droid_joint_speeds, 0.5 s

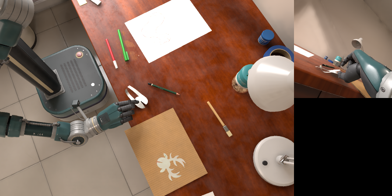R joints -63 28 39 103 15 44 40, 263 -481 785, 89 2 -46, 46 -9 88, 10, tips 15 29 124, 15 64 125, 6 44 74, -10 40 66, -21 39 60. Torso joints 585. Camera 214 -717 1650, 11 26 -96, 90 -44 -1

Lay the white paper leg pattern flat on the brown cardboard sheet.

[-0.01, -0.06, 0.08, -0.03, -0.12, 0.05, 0.14, 0.89, 0.000, 0.000, 0.000, 0.000, 0.000, 0.000, 0.000, 0.000, 0.000, 0.000, 0.000, 0.000, 0.000, 0.000, 0.000, -0.001]
